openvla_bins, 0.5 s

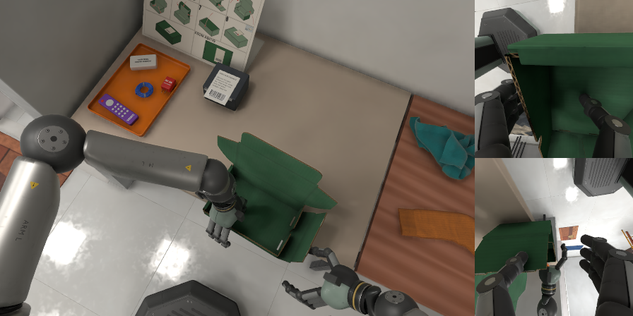R 162 276 770, -57 -5 82, -52 80 -32, 85, tips 0 -52 145, 23 51 147, 0 51 147, -23 51 147. L -16 192 907, 11 55 83, 59 -71 40, 84, tips 0 51 145, 23 -51 147, 0 -51 147, -23 -51 147. Base. Camera 942, 2 -36 -93

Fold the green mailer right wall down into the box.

106 105 126 119 142 121 173 128 128 128 128 128 128 128 128 128 128 128 128 128 128 128 128 128 128 192 128 129 128 128 128 128 128 128 128 128 128 128 128 128 128
